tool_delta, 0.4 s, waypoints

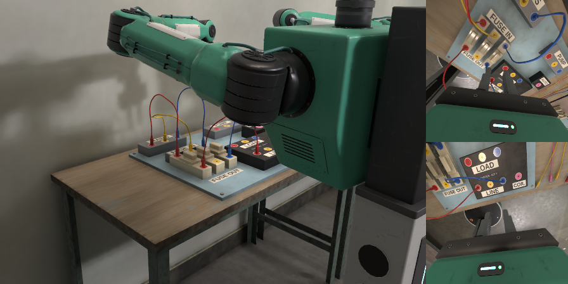R 243 283 1340, 4 100 -5, 76 0 66, 27. L -16 322 1338, 9 100 -1, 19 0 98, 27. Base. Camera 558, 1 34 94, 100 -2 0

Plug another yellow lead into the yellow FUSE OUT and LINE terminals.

R501501501500500500500 L500501500500500500500 B514383507
